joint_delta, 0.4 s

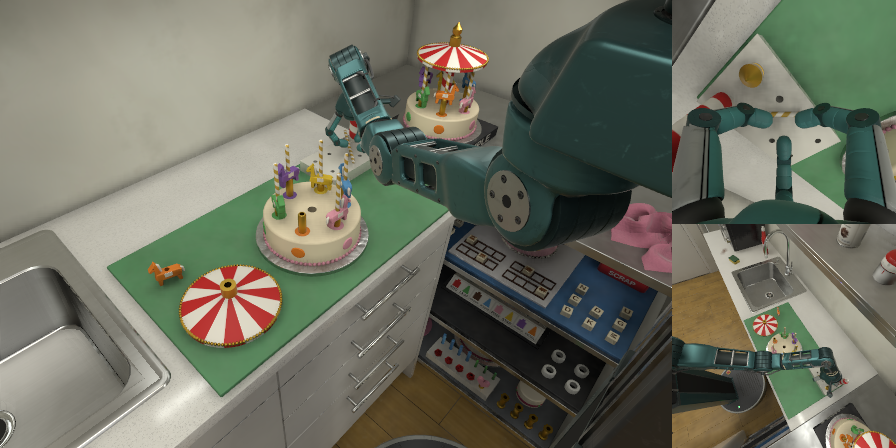R joints 26 58 52 -26 -80 -140, 618 -311 71, 0 0 -100, -37 93 0, 29, tips 0 -23 136, 20 11 137, -20 11 136. Torso joints 666. Base. Camera -10 409 654, 52 -54 -66, -71 -70 2

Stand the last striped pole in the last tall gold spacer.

R500497490499513506501t500500500i500500500m500501500
